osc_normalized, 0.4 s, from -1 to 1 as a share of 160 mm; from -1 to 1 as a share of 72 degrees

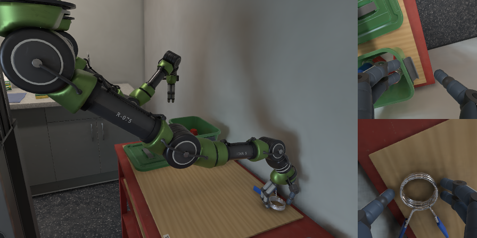R 787 -249 27, 0 0 -100, -96 27 0, 72, tips 0 -45 146, 12 44 147, -12 44 146. L 627 460 260, 0 -1 -100, 36 93 -1, 54, tips 0 36 146, 12 -35 147, -12 -35 147. Base. Camera 146 -761 598, 38 86 -33, 92 -39 3

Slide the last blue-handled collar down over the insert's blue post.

[0.000, 0.000, 0.000, 0.000, 0.000, 0.000, 0.23, 0.000, 0.079, -0.001, 0.000, -0.077, -0.001, 0.000, -0.076, -0.004, 0.000, 0.000, 0.000, 0.000, 0.000, 0.000, 0.14, 0.000, 0.000, 0.000, 0.000, 0.000, 0.000, 0.000, 0.000, 0.000, 0.000, 0.000, 0.000]
